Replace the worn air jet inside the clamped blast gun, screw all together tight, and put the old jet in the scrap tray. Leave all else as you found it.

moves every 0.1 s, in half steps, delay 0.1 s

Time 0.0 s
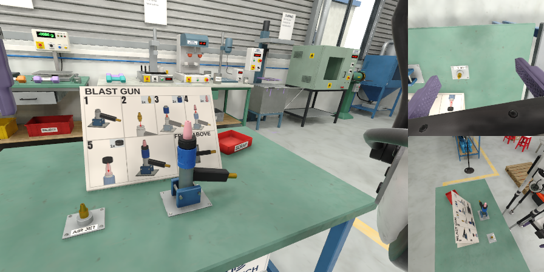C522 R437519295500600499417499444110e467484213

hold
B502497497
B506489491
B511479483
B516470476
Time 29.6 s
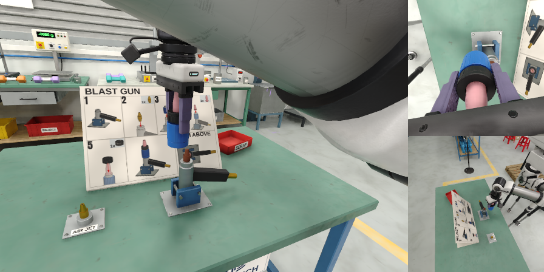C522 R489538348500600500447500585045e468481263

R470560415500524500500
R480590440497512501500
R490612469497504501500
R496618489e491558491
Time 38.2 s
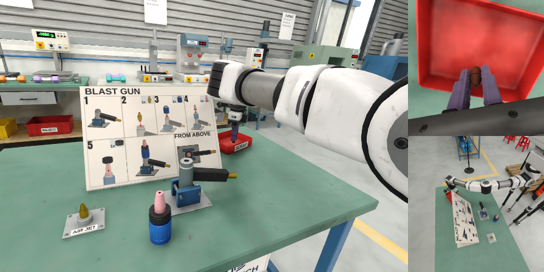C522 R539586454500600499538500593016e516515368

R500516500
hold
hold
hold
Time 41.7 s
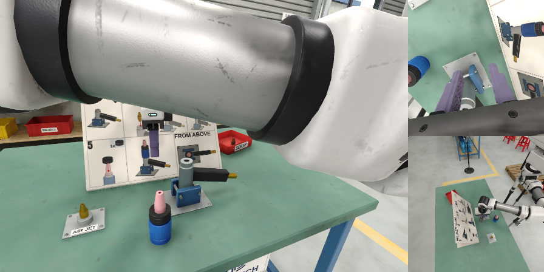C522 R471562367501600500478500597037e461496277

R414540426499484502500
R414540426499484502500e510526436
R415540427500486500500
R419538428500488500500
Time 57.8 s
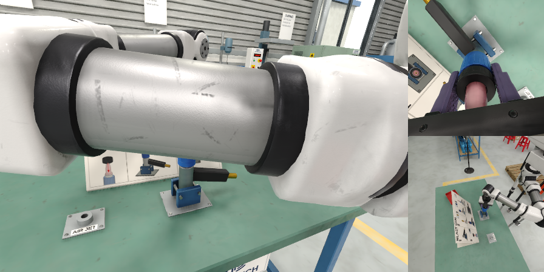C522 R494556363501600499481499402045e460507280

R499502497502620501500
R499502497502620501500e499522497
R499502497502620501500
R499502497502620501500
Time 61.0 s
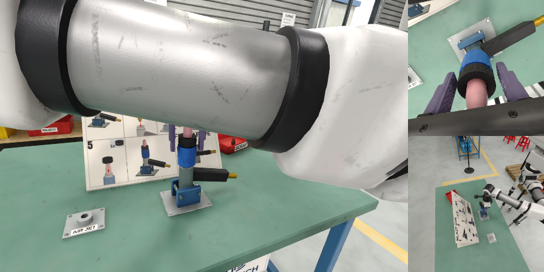C522 R494556363500600500596500529058e461498279

R500498500500380500500
R499498502501388498500
R500500500501426498500
R500500500500468500500
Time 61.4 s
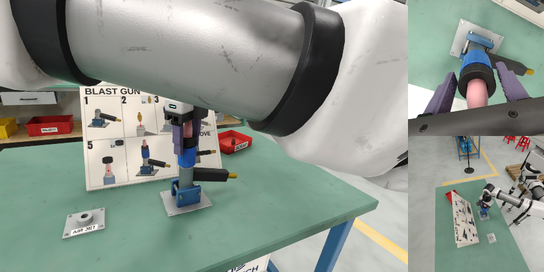C522 R494555363500600500544500590058e462492279

hold
R500500500500500500460
R500500500500500500460
R500500500500500500460
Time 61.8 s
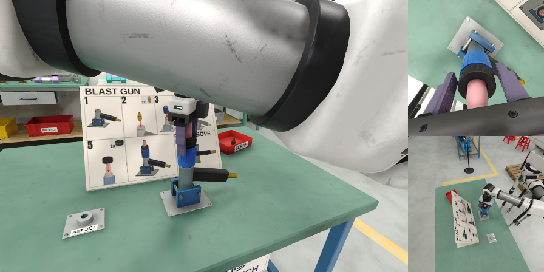C522 R494555363500600500530500595058e462491278

hold
R500500500498502499460
R501500498500502500490
R501500498500508500490
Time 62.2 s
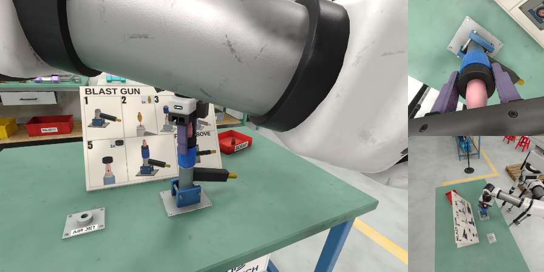C522 R494555363500600500531500595045e462491279

R501500498500546500490
R501500498500588500500
R501500498500616500500
R501500498499622502500e494534504
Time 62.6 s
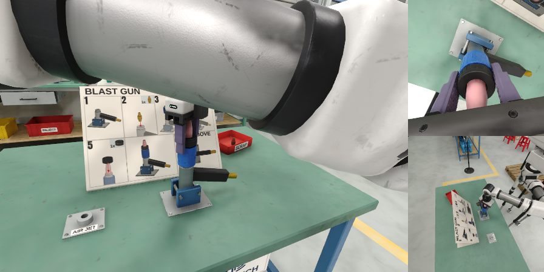C522 R494555363500600500557500582045e462493279

R499500497501622503500
R499500497501622503500
R499500497499622502500
R499500497499622502500
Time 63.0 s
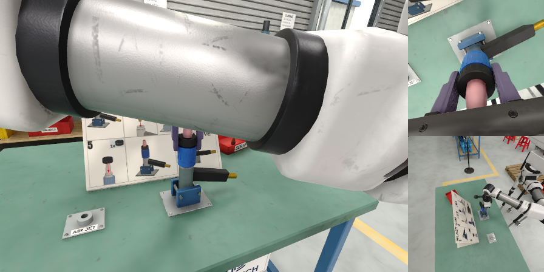C522 R494555363500600501599500513045e461499279

R499500497499622502500
R499500497501622503500
R499500497501622503500
R499500497501622503500
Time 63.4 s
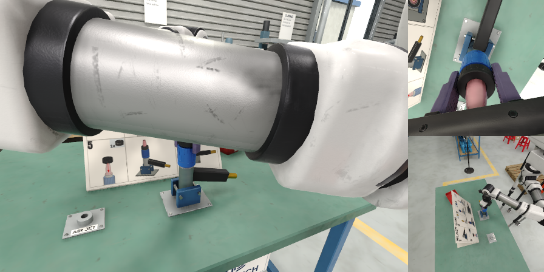C522 R494555363501600500576499435045e461502279

R499500497501622503500e498524504
R499500497503622504500
R499500497504622502500
R499500497502622501500
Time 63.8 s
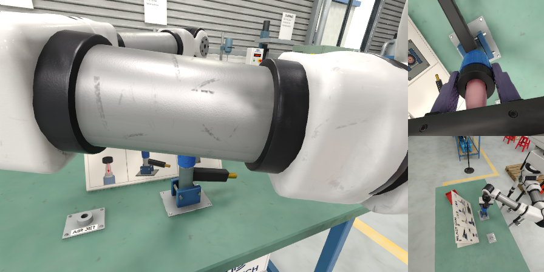C522 R494556363500600499504499400045e460507280

R499500497502622501500
R498500499502622501500
R501500498502622501500
R501500498502622501500
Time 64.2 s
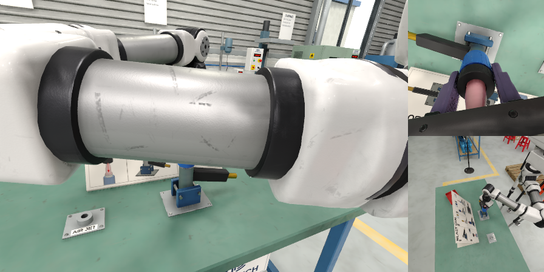C522 R494556363500600499428500430045e460509281

R501500498502622501500e499520497
R499500497502614501513
R501500498500576500500
hold
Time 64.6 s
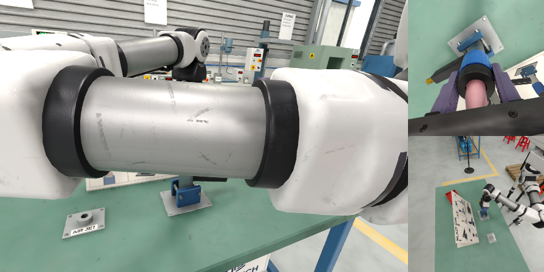C522 R494556363500600500400500505045e460512281

R500500500500506500500
hold
hold
hold
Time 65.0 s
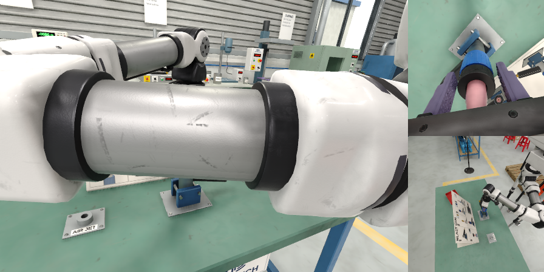C522 R494556363500600500402500519058e460513281

R500500500500454500500
R500500500500408500500
R501500498498382499500
R500500500499380497500
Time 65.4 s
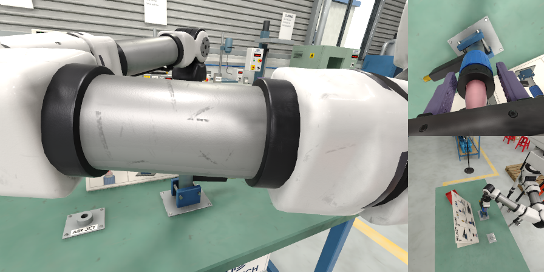C522 R494556363500600500402500479058e460511281

R500500500501378498500e501494498
R500500500500380500500
R500500500498380499500
R500500500498380499500
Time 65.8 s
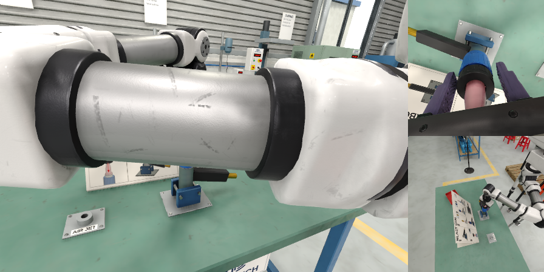C522 R494556363500600500449500414058e460509280

R500500500501378498500
R500500500500380500500
R498500499500380500500
R499498502500380500500
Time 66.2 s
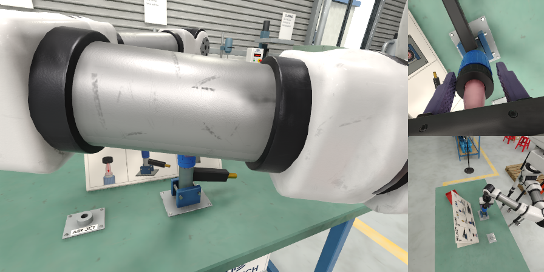C522 R494556363500600500530500405058e460506280

R500500500501378498500
R500500500501380498500
R500500500499380497500
R500500500499380497500
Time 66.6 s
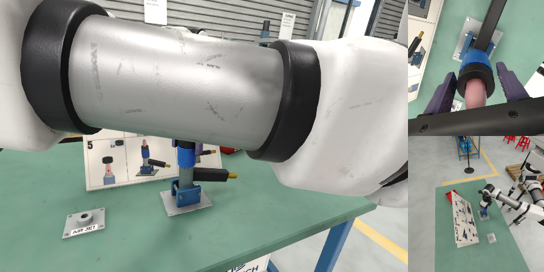C522 R494556363500600500591500458058e461502279

R500500500500378500500e503484499
R498500499500380500500
R500500500500380500500
R500498500499380497500
